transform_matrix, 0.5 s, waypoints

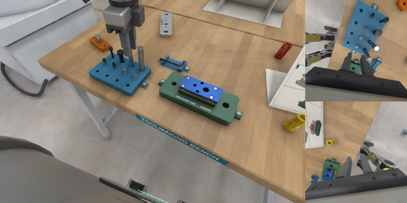R 280 -301 216, 0 0 -100, -91 -42 0, 27. L 441 216 143, 0 0 -100, 100 2 0, 27. Base. Head 20 54. Camera 108 25 405, 55 20 -81, 34 -94 0
right matrix: 0.422 -0.907 0.005 0.280 -0.907 -0.422 -0.003 -0.301 0.004 -0.003 -1.000 0.216; gripper: 0.027
left matrix: -0.017 1.000 0.003 0.441 1.000 0.018 -0.004 0.216 -0.004 0.003 -1.000 0.143; gripper: 0.027
base: 0.000 0.000 0.000
head: 0.351 0.949

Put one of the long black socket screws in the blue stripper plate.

right matrix: 0.422 -0.907 0.007 0.280 -0.907 -0.422 -0.002 -0.301 0.005 -0.005 -1.000 0.216
left matrix: -0.638 0.770 0.004 0.454 0.770 0.638 0.001 0.273 -0.002 0.003 -1.000 0.130
